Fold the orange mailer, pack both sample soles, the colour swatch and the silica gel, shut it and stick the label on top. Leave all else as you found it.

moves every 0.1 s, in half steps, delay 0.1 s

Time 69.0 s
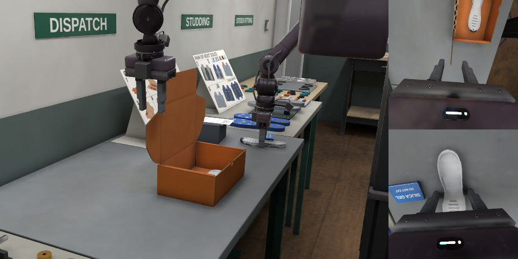C515 R567615639500600500477500403067e611484633 L477556508504599510592500460040e487468432

R501498498
hold
hold
hold
hold
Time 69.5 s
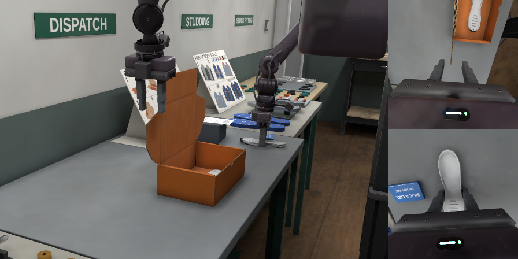C515 R567615639500600500477500403039e611484633 L477556508504599510592500460040e487468432

hold
hold
hold
R499456494500498500496
R496416486500494500500
R480416461500476500505
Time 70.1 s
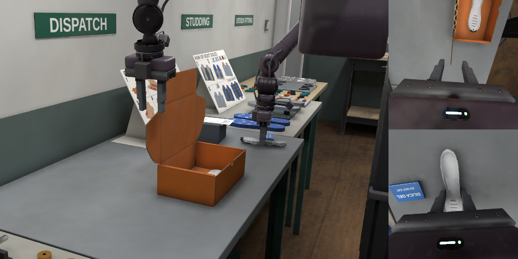C515 R566608639500600500478500402036e617480633 L477556508505599510592500460040e487468432

R463434431500456500500
R448452412500442500500
R443466402498434499500
R441472398500432497500e433510510
R443474399500432500500e422508507
